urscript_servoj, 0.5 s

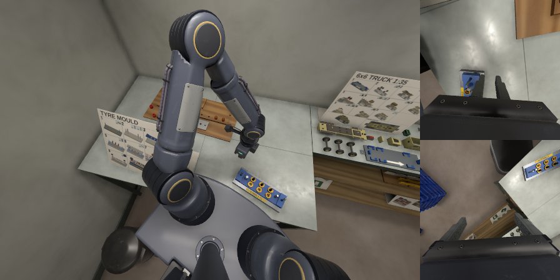R joints -16 -3 -39 97 -21 77 -4, 331 -431 1157, 1 0 -100, 29 96 0, 110. L joints -10 42 12 122 -52 35 -23, 355 85 900, -1 0 -100, 100 1 -1, 24. Torso joints 581. Base. Head 35 61. Camera 26 36 1576, 39 27 -88, 57 -82 0
servoj([-0.2744, -0.0524, -0.6890, 1.6915, -0.3588, 1.3503, -0.0646]) # right
rq_move(0) # right
servoj([-0.1745, 0.7415, 0.2009, 2.1281, -0.9004, 0.6082, -0.3948]) # left
rq_move(200) # left
set_torso([0.581])
set_base([0.000, 0.000, 0.0000])
set_head([0.6032, 1.0729])

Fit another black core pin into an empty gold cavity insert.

servoj([-0.2748, -0.0528, -0.6884, 1.6919, -0.3600, 1.3502, -0.0634]) # right
servoj([0.1725, 0.6199, 0.1863, 2.0993, -0.8768, 0.6169, -0.8044]) # left
set_base([0.000, 0.000, -0.0001])
set_head([0.6006, 1.0711])
